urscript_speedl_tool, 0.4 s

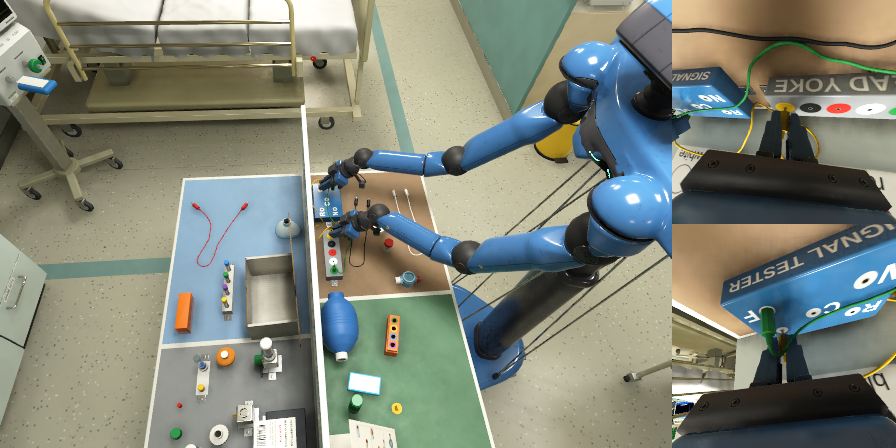R 6 1270 1028, -64 77 5, -9 0 -100, 13. L 49 1273 813, -62 76 17, -26 1 -97, 13. Base. Camera 1338, 4 83 55, 100 -4 0

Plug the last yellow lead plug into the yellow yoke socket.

speedl(in_tool([0.025, 0.000, 0.026, -0.01, 0.03, 0.01]), a=5) # right
rq_move(255) # right
speedl(in_tool([0.023, 0.000, 0.028, 0.00, 0.05, 0.00]), a=5) # left
rq_move(255) # left
set_base([0.000, 0.000, 0.000])
